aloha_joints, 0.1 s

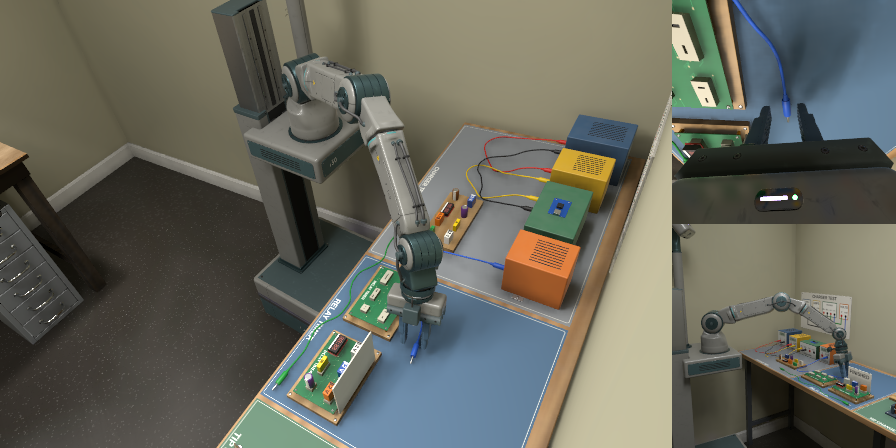R joints 25 69 -14 56 4 45 43, 649 -413 32, 6 -25 -97, 97 26 0, 34. Torso joints 536. Camera 977 -909 948, -52 52 -68, 78 61 -13
[0.445, 1.200, -0.249, 0.981, 0.066, 0.788, 0.755, 0.31, 0.536]

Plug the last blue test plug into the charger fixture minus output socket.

[0.444, 1.208, -0.248, 0.980, 0.067, 0.777, 0.758, 0.31, 0.536]
